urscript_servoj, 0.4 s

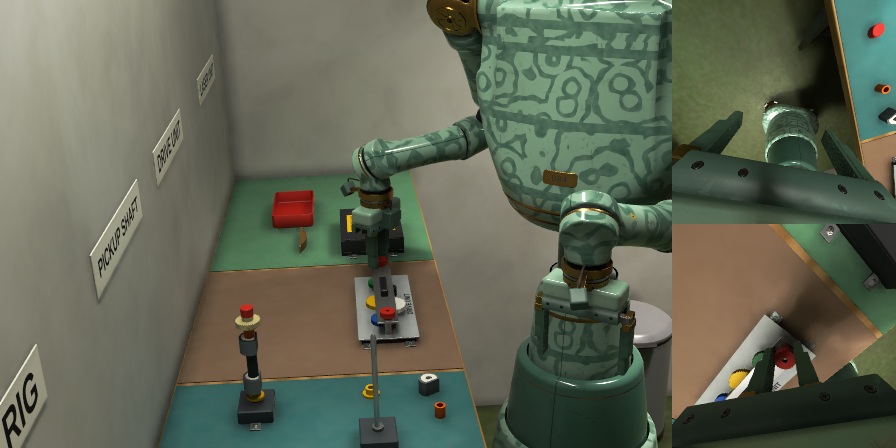R joints -34 -3 32 121 50 -107 97, 121 -386 60, 1 0 -100, -100 3 -1, 26. L joints 13 -2 -18 97 55 -139 71, 388 136 125, 0 0 -100, 0 -100 0, 110. Torso joints 492. Base. Camera 1496 509 808, -75 -54 -38, -57 82 -6
servoj([-0.5848, -0.0535, 0.5566, 2.1147, 0.8695, -1.8718, 1.6951]) # right
rq_move(194) # right
servoj([0.2272, -0.0300, -0.3071, 1.6938, 0.9568, -2.4199, 1.2415]) # left
rq_move(0) # left
set_torso([0.492])
set_base([0.000, 0.000, 0.0000])

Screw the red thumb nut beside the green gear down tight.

servoj([-0.6936, 0.1470, 0.4195, 2.1076, 0.9390, -1.7587, 1.2194]) # right
rq_move(169) # right
servoj([0.2267, -0.0308, -0.3071, 1.6949, 0.9567, -2.4216, 1.2426]) # left
set_base([0.000, 0.000, 0.0011])
